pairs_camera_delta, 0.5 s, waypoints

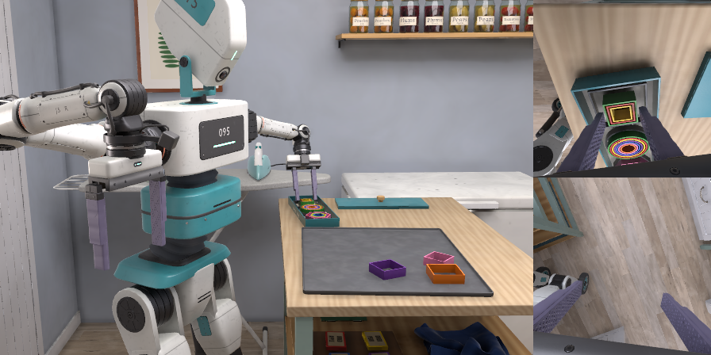R -232 124 978, 1 98 21, -50 18 -85, 128. L 150 77 2149, 7 96 -26, 99 -3 13, 55. Base. Camera 1418, -1 -98 -21

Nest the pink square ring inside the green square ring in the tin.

R: position x=+0 y=+0 z=+0 | L: position x=+31 y=-37 z=-71 rotation rx=+0.2 ry=-2.2 rz=-0.5 | base forward=+0 left=+0 turn_left=+0.0
